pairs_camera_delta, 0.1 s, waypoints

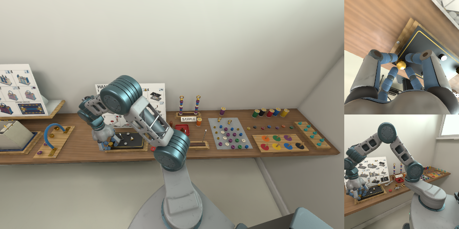R -359 170 806, 4 69 73, 98 10 -14, 37, tips 0 -28 157, 28 0 157, 0 28 157, -28 0 157. Base. Head -43 45. Camera 742, 0 -71 -71

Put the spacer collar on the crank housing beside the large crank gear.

position x=+0 y=-14 z=-14 rotation rx=+0.0 ry=+0.0 rz=-0.1 grip=-1 thumb thumb_x=+0 thumb_y=+0 thumb_z=+0 index index_x=+0 index_y=+0 index_z=-1 middle middle_x=+0 middle_y=+1 middle_z=+0 ring ring_x=+0 ring_y=+0 ring_z=+0 | head pan=-0.3 tilt=+0.0
